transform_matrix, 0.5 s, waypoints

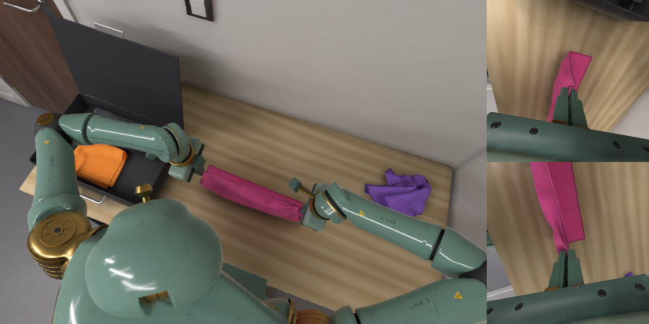R 379 -186 971, 15 18 -97, 99 -2 15, 3. L 379 135 972, 16 -18 -97, 99 2 15, 2. Base. Camera 76 -100 1838, 39 13 -91, 36 -93 2
right matrix: -0.004 0.988 0.155 0.379 0.984 -0.024 0.177 -0.186 0.179 0.153 -0.972 0.971; gripper: 0.003
left matrix: 0.008 0.988 0.156 0.379 0.983 0.021 -0.181 0.135 -0.182 0.154 -0.971 0.972; gripper: 0.002
base: 0.000 0.000 0.000

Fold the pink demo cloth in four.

right matrix: -0.002 0.989 0.149 0.360 0.984 -0.024 0.177 -0.186 0.179 0.147 -0.973 0.958; gripper: 0.005
left matrix: 0.007 0.989 0.148 0.361 0.983 0.020 -0.182 0.136 -0.183 0.147 -0.972 0.958; gripper: 0.001
base: 0.000 0.000 0.001
